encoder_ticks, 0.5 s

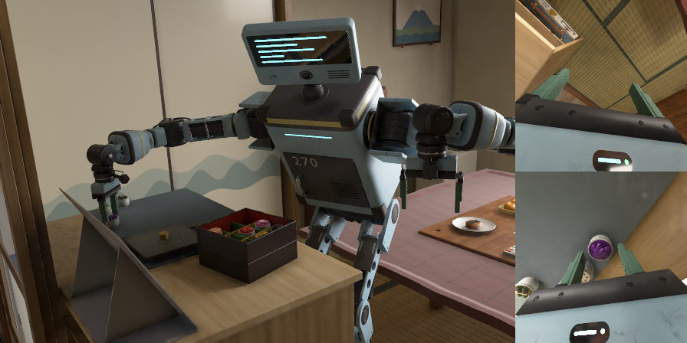R joints 108 68 -78 70 -95 88 -112, 529 -574 51, -1 0 -100, 92 40 -1, 59. L joints 148 92 -98 125 -80 105 -132, 355 445 188, 0 0 -100, -25 97 0, 110. Torso joints 334. Base. Camera 1525 824 613, -77 -59 -26, -59 80 -6
3274,2826,1164,2846,971,3047,769,59,3728,3097,938,3470,1132,3246,551,110,334,0,0,2048

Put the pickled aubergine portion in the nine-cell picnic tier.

3268,2826,1163,2845,971,3040,769,40,3728,3097,938,3470,1132,3246,551,110,334,0,0,2048
